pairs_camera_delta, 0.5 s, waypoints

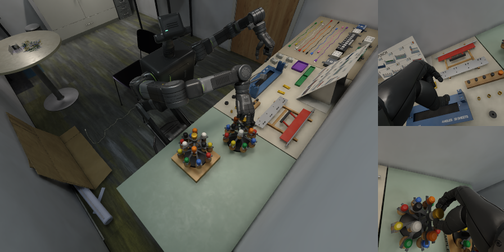R 270 -33 881, 6 60 80, 19 78 -60, 24, tips 15 27 124, 24 66 126, 6 67 126, -10 42 57, -22 42 51. L 425 -392 1060, -6 72 69, -81 -44 39, 21, tips 15 -22 124, 15 -72 126, 6 -43 74, -10 -40 66, -21 -39 59. Base. Camera 913, -6 -60 -80

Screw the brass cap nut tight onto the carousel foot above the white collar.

R: position x=+0 y=+0 z=+0 rotation rx=-3.4 ry=-39.7 rz=-52.2 grip=-3 thumb thumb_x=+0 thumb_y=+2 thumb_z=+0 index index_x=-1 index_y=-2 index_z=+0 middle middle_x=+0 middle_y=+0 middle_z=+0 ring ring_x=+0 ring_y=-2 ring_z=+9 little little_x=+1 little_y=-3 little_z=+8 | L: position x=+1 y=+0 z=+1 grip=-1 thumb thumb_x=+0 thumb_y=+0 thumb_z=+0 index index_x=+0 index_y=+0 index_z=+0 middle middle_x=+0 middle_y=+0 middle_z=+0 ring ring_x=+0 ring_y=+0 ring_z=+0 little little_x=-1 little_y=+0 little_z=-1 | base forward=+0 left=+0 turn_left=+0.0
